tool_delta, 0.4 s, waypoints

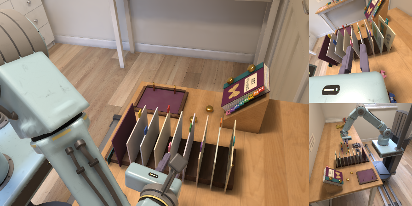R 21 442 308, 38 18 91, 92 6 -40, 18. Base. Camera 611, -4 66 75, 100 6 0

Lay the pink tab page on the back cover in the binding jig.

R491482497512501491500
